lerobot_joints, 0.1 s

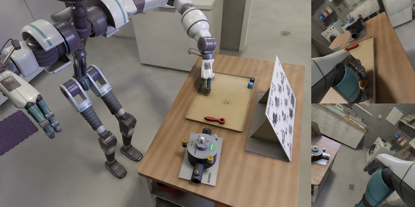R joints 103 94 -42 126 -88 88 -146, 496 -455 1293, 0 0 -100, 100 0 0, 119, tips 21 -14 152, 30 130 154, 6 130 155. L joints 62 84 -62 114 94 -36 -30, 555 394 825, 0 0 -100, -64 77 0, 36, tips 22 -30 153, 34 -86 154, 9 -86 154. Torso joints 464. Base. Camera 1124 -569 1795, -52 49 -69, 76 64 -12
{"right_j1.pos": 103.1, "right_j2.pos": 94.2, "right_j3.pos": -42.2, "right_j4.pos": 126.4, "right_j5.pos": -87.9, "right_j6.pos": 87.5, "right_j7.pos": -146.4, "right_grip.pos": 100, "right_thumb_x.pos": 21.3, "right_thumb_y.pos": -13.6, "right_thumb_z.pos": 151.9, "right_index_x.pos": 29.9, "right_index_y.pos": 129.6, "right_index_z.pos": 153.6, "right_middle_x.pos": 5.8, "right_middle_y.pos": 130.3, "right_middle_z.pos": 154.5, "left_j1.pos": 61.7, "left_j2.pos": 83.5, "left_j3.pos": -62.1, "left_j4.pos": 113.8, "left_j5.pos": 93.7, "left_j6.pos": -35.7, "left_j7.pos": -30.4, "left_grip.pos": 30, "left_thumb_x.pos": 21.9, "left_thumb_y.pos": -29.7, "left_thumb_z.pos": 153.0, "left_index_x.pos": 33.9, "left_index_y.pos": -86.1, "left_index_z.pos": 154.4, "left_middle_x.pos": 8.6, "left_middle_y.pos": -86.3, "left_middle_z.pos": 154.3, "t1.pos": 464.2, "forward.pos": 0.0, "left.pos": 0.0, "turn_left.pos": 0.0}

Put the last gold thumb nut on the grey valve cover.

{"right_j1.pos": 103.1, "right_j2.pos": 94.2, "right_j3.pos": -42.2, "right_j4.pos": 126.4, "right_j5.pos": -87.9, "right_j6.pos": 87.5, "right_j7.pos": -146.4, "right_grip.pos": 100, "right_thumb_x.pos": 21.2, "right_thumb_y.pos": -13.5, "right_thumb_z.pos": 151.9, "right_index_x.pos": 30.0, "right_index_y.pos": 129.5, "right_index_z.pos": 153.6, "right_middle_x.pos": 5.7, "right_middle_y.pos": 130.2, "right_middle_z.pos": 154.5, "left_j1.pos": 61.7, "left_j2.pos": 83.6, "left_j3.pos": -62.1, "left_j4.pos": 113.9, "left_j5.pos": 93.7, "left_j6.pos": -35.7, "left_j7.pos": -30.4, "left_grip.pos": 23, "left_thumb_x.pos": 20.9, "left_thumb_y.pos": -34.6, "left_thumb_z.pos": 153.0, "left_index_x.pos": 34.0, "left_index_y.pos": -82.2, "left_index_z.pos": 154.4, "left_middle_x.pos": 8.6, "left_middle_y.pos": -81.3, "left_middle_z.pos": 154.3, "t1.pos": 464.2, "forward.pos": 0.0, "left.pos": 0.0, "turn_left.pos": 0.0}
